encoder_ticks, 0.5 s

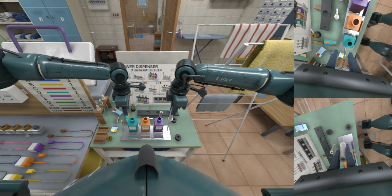R joints 90 39 -91 112 -90 89 -16, 410 -126 197, 0 0 -100, -100 1 0, 17. L joints 102 31 -109 105 98 -76 -18, 430 102 178, -1 0 -100, -100 0 1, 32. Torso joints 452. Base. Head 0 44. Camera 112 0 564, 72 0 -69, 0 -100 0
3076,2491,1016,3322,1025,3062,1864,17,3214,2398,807,3244,3160,1188,1840,32,452,0,0,2048,2047,2544

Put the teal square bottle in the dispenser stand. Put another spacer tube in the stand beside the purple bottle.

3051,2490,1001,3321,996,3041,1864,11,3214,2398,807,3244,3160,1188,1840,32,452,0,0,2048,2046,2544
